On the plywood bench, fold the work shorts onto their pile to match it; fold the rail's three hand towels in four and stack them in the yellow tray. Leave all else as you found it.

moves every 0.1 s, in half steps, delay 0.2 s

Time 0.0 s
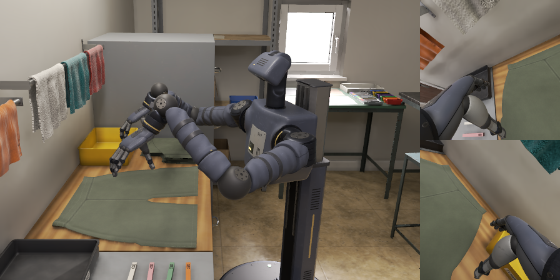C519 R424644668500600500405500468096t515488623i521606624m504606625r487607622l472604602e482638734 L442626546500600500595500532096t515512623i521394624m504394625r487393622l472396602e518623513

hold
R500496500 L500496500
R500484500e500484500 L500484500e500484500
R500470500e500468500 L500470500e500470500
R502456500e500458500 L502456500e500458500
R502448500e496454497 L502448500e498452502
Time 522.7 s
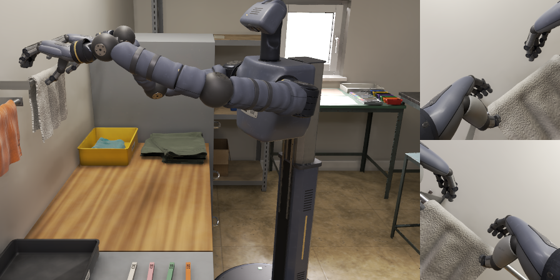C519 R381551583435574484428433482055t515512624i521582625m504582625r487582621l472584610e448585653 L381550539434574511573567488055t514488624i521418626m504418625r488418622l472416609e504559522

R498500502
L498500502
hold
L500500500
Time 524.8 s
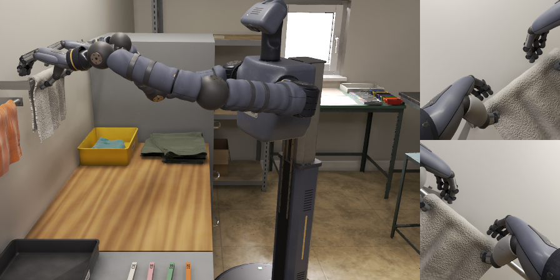C519 R376556583434573483429432482039t515521625i521574625m504575625r488573621l473575609e448588654 L376556541433573511572568487040t515479624i521425625m504423625r488427622l472425609e501562526

hold
hold
hold
R500500500
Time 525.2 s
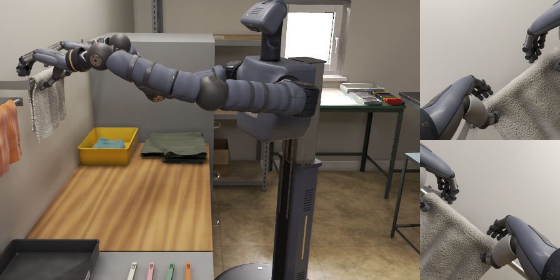C519 R376556583434573483429432482041t515518624i521575625m504575625r487576621l473578609e448588654 L376556541433573511572568487042t515481624i521425625m504424625r488424622l472422609e501562527

L502498500
hold
hold
hold
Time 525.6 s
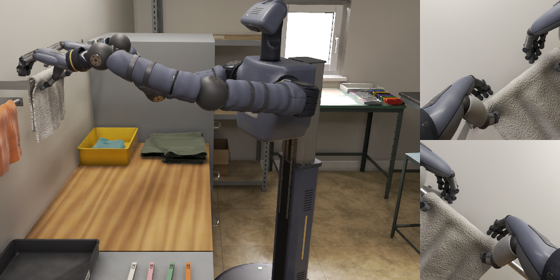C519 R376556583434573483429432482041t515518624i521575625m504575625r487576621l473578609e448588654 L376556541433573511572568487042t515481624i521425625m504424625r488424622l472422609e501562526

hold
Rt500503500i500497500m500497500r500497500l500497500 Lt500498500i500503500m500503500r500504500l500504500
Rt500505500i500495500m500495500r500495500l500495500 Lt500496500i500505500m500505500r500505500l500505500
Ri500495500m500495500r500495500 Li500505500m500505500r500505500l500505500
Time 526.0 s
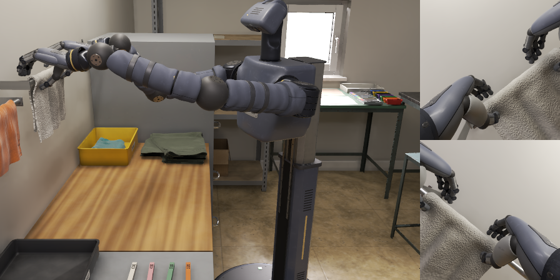C519 R376556583434573483429432482040t515519624i521574625m504574625r487575621l473577609e448588654 L376556541433573511572568487041t515481624i521426625m504425625r488425622l472423609e501562526

Ri500499500m500499500r500494500l500494500 Lt500496500m500504500
Rt500507498i500497499m500498499r500494500l500494500 Lt500498500m500501500r500505500l500505500
Rt500501500i500499500m500499500r500497500l500496500 Lt500494499i500503499m500501499r500505500l500505500
Rt500504500i500497500m500498500r500497500l500496500 Lt500496500i500504500m500504500r500503500l500503500
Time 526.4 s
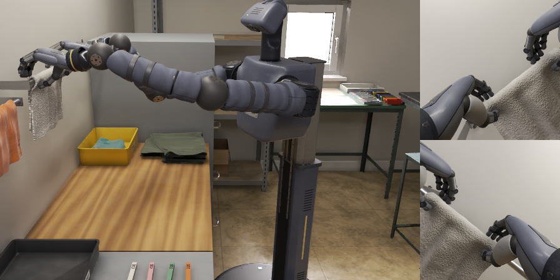C519 R376556583434573483429432482031t515524624i521570625m504570625r487568621l472570609e448588654 L376556541433573511572568487032t515477624i521430625m504430625r488431622l472429609e501562526

Ri500497501m500496501r500495500l500495500 Li500504500r500505500l500505500
Rt500504500i500496500m500495500l500495500 Lt500497501i500503501m500504501r500505500l500505500
Rt500505500i500495500m500495500r500495500l500495500 Lt500496500i500504500m500505500r500505500l500505500
Ri500494500m500494500r500495500l500495500 Lt500495500i500505500m500505500r500506500l500505500
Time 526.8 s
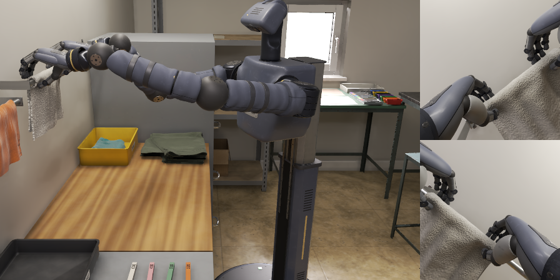C519 R376556583434573483429432482025t515526624i521566626m504566626r487562621l472564609e448588654 L377556541433573511572568487025t515475624i521435625m504434625r488437622l472435609e501562526

Rt500506500i500495500m500495500r500495500l500495500 Lt500493500i500506500m500505500r500505500l500505500
Rt500507500i500493500m500495500r500495500l500495500 Li500505500m500505500r500506500l500505500
Rt500502499i500492499m500494499r500495500l500495500 Lt500498499i500507499m500505499r500506499l500505500
Ri500495499m500494500r500494500l500495500 Li500508499m500506499r500507499l500505500
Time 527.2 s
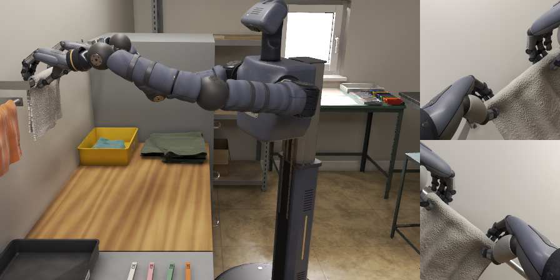C519 R376556583434573483429432482020t515527626i521563627m504560626r487557622l472558609e448588654 L377556541433573511572568487020t515474626i521438626m504439626r488442622l472441609e501562526

Rm500494500r500493499l500494500 Li500504499m500506499r500508499l501506500
Rm500494499r501493499l501494500 Lm500506499l501506500
Ri499497499m500492499r501497499 Lm500507499r501503499l500505500
Rt499505499i499496499m500497498r501497499l501499500 Lm500507499r501503498
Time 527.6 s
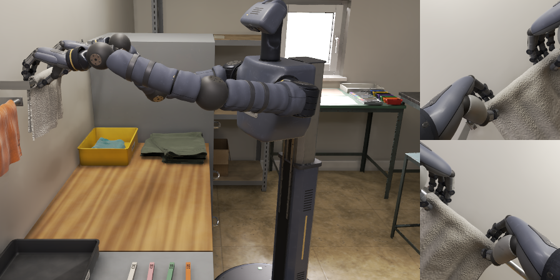C519 R376556583434573483429432482019t516525625i522561626m504557627r487554623l472551610e448588654 L376555541433573511572568487020t515476625i521440626m504442626r486445624l472448609e501562526

Rt500510498i499493498m500496497r501496498l500502499 Lt500492499i500505499m500503498r501504498l500498500
Rt500515497i500491498m501495497l500501499 Lt500487498i499507498m501504497
Rt500517496i500490497m501494497 Lt501483496i499510497m501506496r501505498l500498500
hold
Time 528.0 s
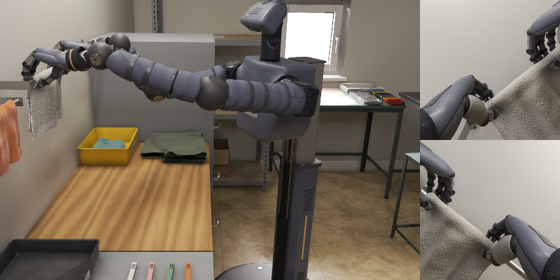C519 R376556583434573483429432482018t516526625i521560626m504556626r487554623l472552609e448588654 L376556541433573511572568487019t515475625i521440626m504443627r487445623l472449609e501562526

Lt501484496m500507497
hold
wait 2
R504500499 L504500499
R506498499 L506498499
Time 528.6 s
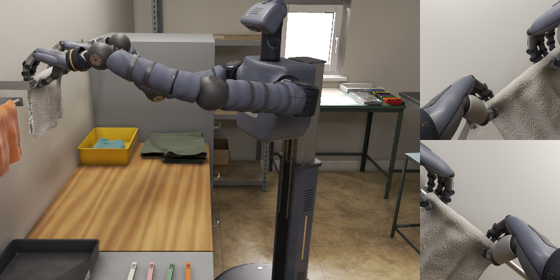C519 R376556583434573483429432482017t516526625i521560626m504556626r487554623l472552609e448588654 L376556541433573511572568487018t515474625i521440626m503442627r487445623l472448609e501562526

R508496501 L506496499
R510494501 L508494499
L510492499
R512492502 L512490498
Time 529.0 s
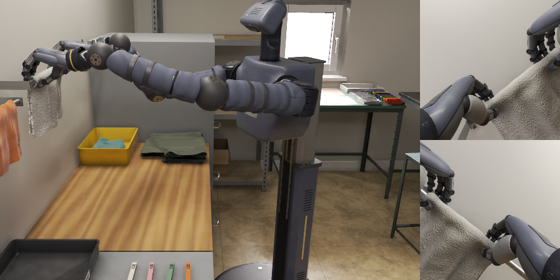C519 R376556583434573484429432482017t516526625i521560626m504556626r487554623l472552609e448588654 L376556541433573512572568487018t516474625i521440626m503442627r487445623l472448609e502562526

R514490502 L512488498
R516488502 L514486498
R518486503 L516484498
R520484503m500493497 L518482499
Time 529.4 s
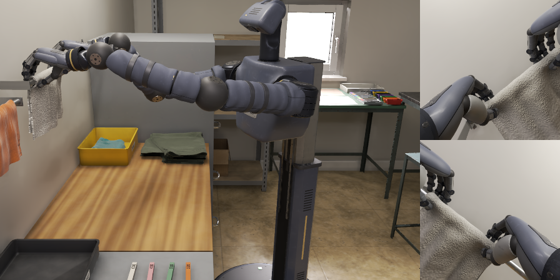C519 R376556583434574484429432482017t516526625i521560626m504556626r487554623l472551609e448588654 L376556541433573512572568487018t516474625i521440626m503442627r487444624l472448609e502562525

R520482503 L519482497
R522482503 L521480497
R522480503 L521480497
R522482503 L518484499
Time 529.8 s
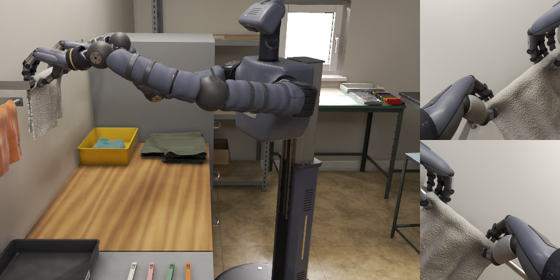C519 R376555583434574484429432482017t516526625i521560626m504557627r487554623l472551609e448588654 L377555541433574512572568487018t516474625i521440626m503442627r487444624l472448609e503561524

R516488500 L512494500
R500500500 L500498500t500492498i500505499l500501500
R496500501 L496500499
Rl500499500 L500498498m500503499
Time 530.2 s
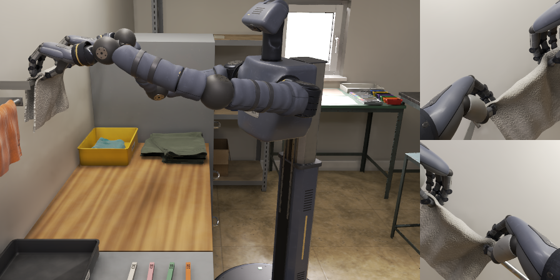C519 R380552584434573483429432482003t516535623i521554624m504552625r488550621l472551609e448587654 L381552541433573511572568487004t516465623i521446625m504447625r488450621l472448609e504560523

R506494503t500508498i500496499m500497499 L508494499t500491498i500506498m500504499l500502500
R506494501 L508492499
R504496501i499495499m500496499
Rt500509498l500499500 Lt500490497i499507498m501504499
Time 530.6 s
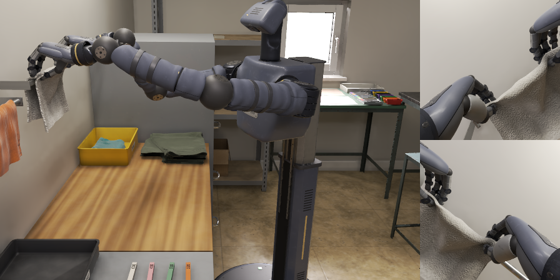C519 R380551584434573483429432482003t516535623i521554625m504552625r488550621l472551609e448587654 L381551540433573511572568487003t516465624i521446625m504448625r488450621l472450610e504560522

Rm501496499
Ri500494498l500499500
Rt500510497m501495498 Li499508497m500504498
Ri500493498 Lt500489497
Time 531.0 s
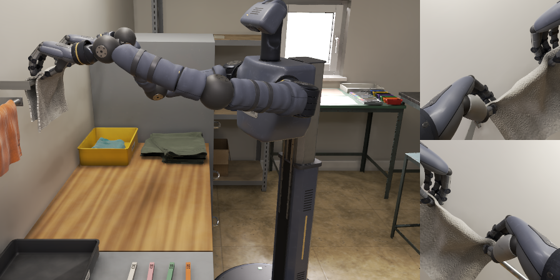C519 R380551584434573483429432482003t516535624i520554625m504551625r488550621l472550609e448587654 L381551540433573511572568487003t516465624i521446626m504449625r488450621l472451609e505560522

hold
hold
Rt500511497m500495498 Lm501505498
hold
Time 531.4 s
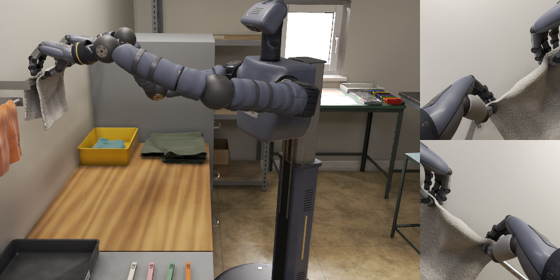C519 R380551584434573483429432482002t516535624i521553625m504551625r488550621l472549609e448587654 L381551540433573511572568487003t516465624i521447626m504449625r488450621l472451609e504560522

hold
Ri499493498m500495498
R502498500t500514496i499492497m500494498 L500498500t500487496i500509497
R508486499t501522492i499487495m501492496r500499499 L506486499t501479492i499513495m500507497r500502499
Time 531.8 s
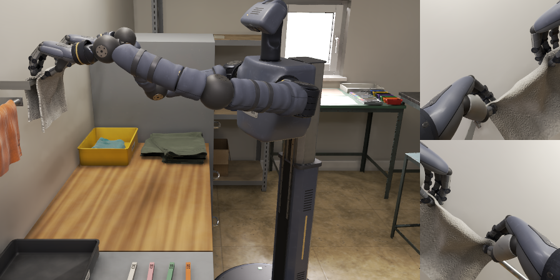C519 R380551584434573483429432482002t516535624i521554626m504551626r488550621l472549609e448587654 L381551540433573511572568487003t516465624i521447626m505449626r488450621l472451609e504560522

R518470499498498502500t502526490i499485494m501491496r500498499 L516470500502500502500t502475490i499515494m500508496
R532450501497498504500t502526489m501490495 L531452498i499515494m500508496
R542438500t502526489 L543440498501498504500t502475490i499516494
R548434501499500504500t502527489i499485493e499462494 L549436499t502475490m501508496
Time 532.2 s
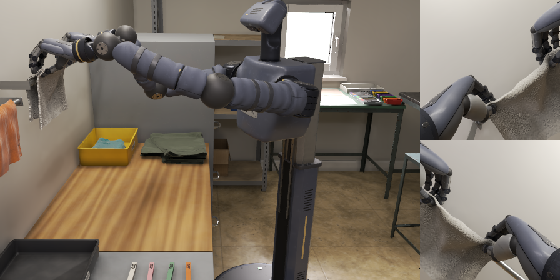C519 R382547584434573482430431482001t516535624i521553626m504550626r488548620l472549609e447584653 L383547540432573512571569488001t516465624i521447626m504450626r488452620l472451609e506558520

R550440501i499484493m501490495 L554440502502496502500t502474489i499517493m501509496e539464469
R550444503500496500500 L558444504500494500500t503473489
R552444503500494498500e500456500 L564444507500492498500
R551454507500494498500i496485494e498452516 L568454508500490498500m501509496
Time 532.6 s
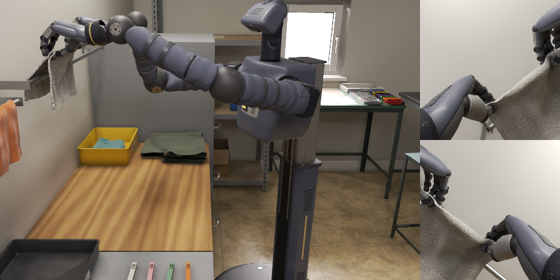C519 R392534584432571482431430482001t516535624i523552626m503550626r488548620l472549609e447576651 L393534540430571511570571490001t516465624i520447626m504450626r488452620l472451609e514551513

R551468511500494498500 L569468510500490498500
R549494513501492496500 L569496514499490496500i497517493
R547514513501490496500t502528488i498484493 L568516516499490494500
R538538515503488496500 L564538519501490494500t502472489
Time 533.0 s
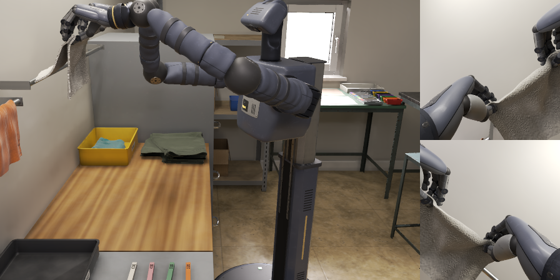C519 R404526586434572479431430478000t516535625i522552626m503549626r488548620l472549609e447570654 L408526542430572506571570495001t516465624i522448626m503451626r488452620l472451609e524546507

R532548519503488494500 L559548523501488494500t502472489m502510495e536504473
R523554521501488492500i494487494 L551554527501488494500e529504480
R515554520499486492500 L544552528503490496500
R509558519499486492500 L539556528503492496500
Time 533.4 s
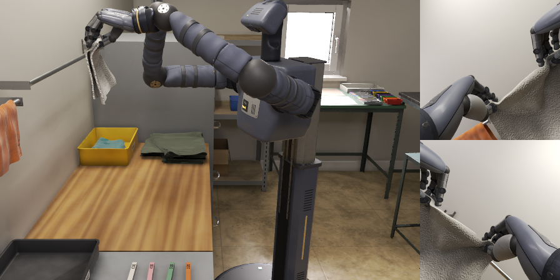C519 R412534589438574474431433472000t517535625i527550625m503549626r488548620l472549609e446578659 L421534546433574500574567502000t516464624i526449626m505450627r488452620l472451609e532547501

R505560519501486492500i496485494 L535560527503492496500
R505564519501486492500 L532566529503490496500m498511494
R505566521499486492500 L530568530503490496500
R505568523499486492500i502484493e511556550 L530568532503490496500e492514499
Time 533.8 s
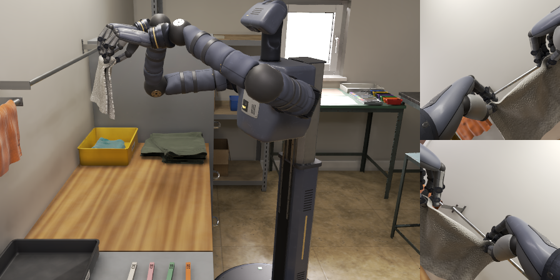C519 R414547593446578468431437465000t514535625i519552626m503548626r488548620l472549609e447590666 L429546552434575497575566508000t516464625i526449626m507450627r488452620l472451609e533551499

R503570523501486492500t504529488 L528570532503490496500e488512502
R503570523501486492500 L528570532503490496500t503472488i494516493e483516504
R503572521499486492500 L528574534505492497500e477522509
R503572521499486492500 L526572534505490497500e472520512
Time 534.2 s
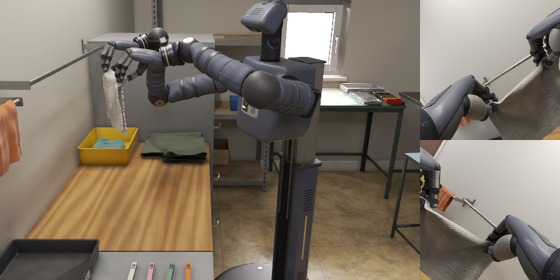C519 R415562597454580463432441458000t514535625i517552626m503548626r488548620l472549609e450602677 L436561558436577493575564515000t515464624i525449626m504450627r488452620l472451609e530555499

R505570521501488492500 L526570532503490496500i501519492
R507568523501488492500 L528568534503490496500
R507568521501488492500 L529568534503490496500
R507566521503488492500 L529566534501492496500e462522527
